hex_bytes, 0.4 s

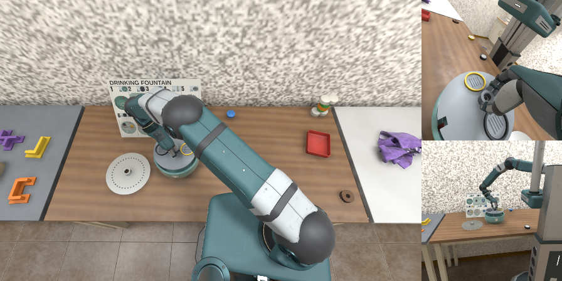R -159 777 379, 17 98 11, 54 0 -84, 26, tips 15 23 125, 22 66 125, 4 64 125. Base. Camera 923, 0 88 47, 100 0 0

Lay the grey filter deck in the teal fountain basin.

7AB8029A8800800800E07800800800800800800800800800800800800
